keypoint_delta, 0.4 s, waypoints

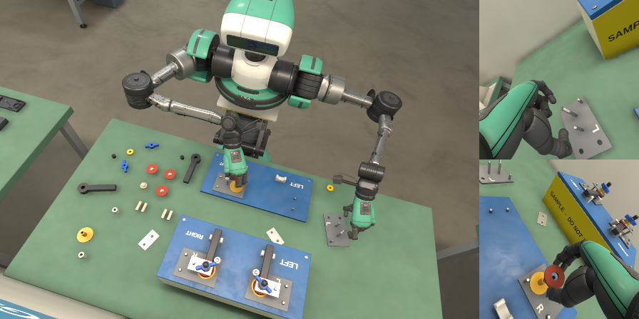R 67 887 473, 0 100 0, 24 0 -97, 36, tips 15 19 125, 24 72 126, 6 70 125, -10 43 56, -22 42 51. L 447 907 310, -2 100 -1, 1 1 100, 32, tips 16 -15 108, 16 -79 108, 6 -44 74, -10 -41 66, -22 -39 59. Base. Camera 990, 7 85 52, 100 -8 0

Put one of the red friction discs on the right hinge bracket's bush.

R493511494510499492503501521t500511498i499494499m500494499r500499500l501499501 L500500500500500496500500505t500500500i500499500m500500500r500500500l500500500
